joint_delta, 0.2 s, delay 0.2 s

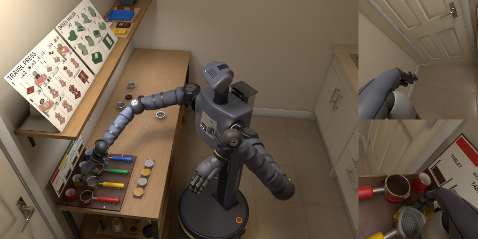R joints 79 29 -102 52 70 -38 38, 738 -257 62, 1 0 -100, 100 -1 1, 52, tips 13 13 124, 23 80 125, 6 79 125, -10 40 66, -21 39 59. L joints 110 73 -59 113 92 -106 39, 414 353 486, 1 0 -100, -100 0 -1, 96, tips 15 12 123, 21 -106 124, 4 -106 125, -13 -107 122, -28 -104 102. Torso joints 695. Base. Camera 879 899 1440, -41 -63 -66, -84 55 -1

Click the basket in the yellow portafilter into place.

R509518503535486486515501t504502501i500499500m501504502r500500500l501500500 L502498501497500497500500 T499 B500500500
